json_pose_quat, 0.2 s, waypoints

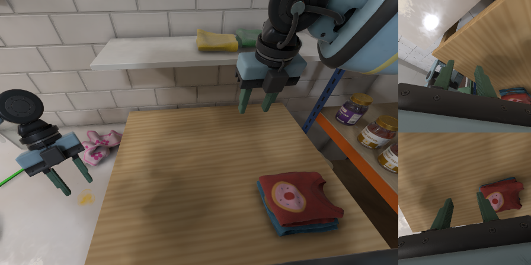R 473 -169 1149, 15 0 -99, 2 -100 0, 46. L 409 275 988, -38 -28 -88, 60 -80 -1, 41. Base. Head -6 45. Camera 159 -9 1392, 70 -7 -71, -10 -99 0
{"right": {"position": [0.473, -0.169, 1.149], "rotation": [0.001, -0.997, -0.012, -0.074], "gripper": 0.046}, "left": {"position": [0.409, 0.275, 0.988], "rotation": [0.074, 0.919, 0.309, -0.234], "gripper": 0.041}, "base": [0.000, 0.000, 0.000], "head": [-0.101, 0.780]}

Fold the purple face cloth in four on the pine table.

{"right": {"position": [0.467, -0.168, 1.152], "rotation": [-0.001, -0.997, -0.012, -0.078]}, "left": {"position": [0.404, 0.275, 0.990], "rotation": [0.077, 0.919, 0.311, -0.230]}, "base": [-0.090, 0.007, 0.020]}
